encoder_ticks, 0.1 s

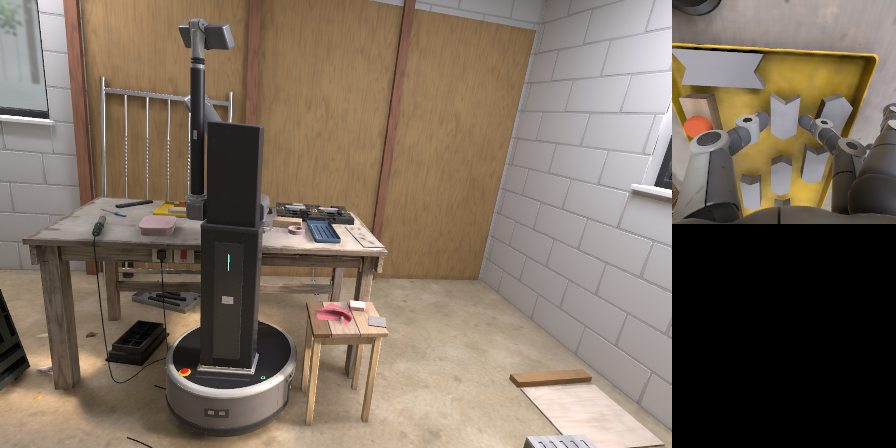R joints -63 45 -57 124 45 52 125, 483 113 34, 0 0 -100, -99 -15 0, 40, tips 0 -33 175, 30 124 157, 0 30 178, -30 125 157. Torso joints 716. Base. Camera -1557 -324 600, 96 -6 -28, -3 -99 11
1334,2564,1405,3455,2555,2635,3469,40,0,-33,175,30,124,157,0,30,178,-30,125,157,716,0,0,2048

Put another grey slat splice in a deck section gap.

1337,2567,1409,3455,2562,2630,3466,32,0,-29,176,30,124,157,0,26,178,-30,124,157,716,0,0,2048
